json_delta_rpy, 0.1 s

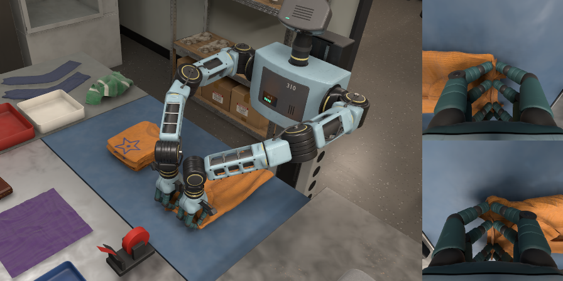R 571 -62 17, -6 2 -100, -100 0 6, 0, tips 19 -11 128, 19 4 126, -19 8 128, -19 -8 128. L 572 44 18, -6 -3 -100, 100 0 -6, 1, tips 18 10 129, 19 -6 128, -19 -8 128, -19 7 128. Base. Camera 1194 650 994, -59 -53 -60, -70 71 7

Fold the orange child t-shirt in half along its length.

{"right": {"position": {"x": -0.7, "y": -0.2, "z": 3.4}}, "left": {"position": {"x": -0.6, "y": -0.1, "z": 2.9}, "grip": 0.00}}
